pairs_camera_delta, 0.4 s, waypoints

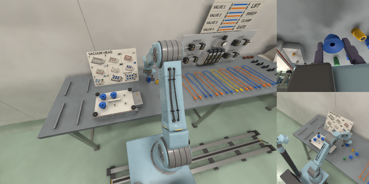R 77 -105 821, 0 66 75, 84 -41 36, 46. Base. Camera 624, 0 -66 -75

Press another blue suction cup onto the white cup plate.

position x=-100 y=+50 z=-93 rotation rx=-0.4 ry=+1.2 rz=+1.4 grip=-10 | base forward=+0 left=+0 turn_left=+0.0
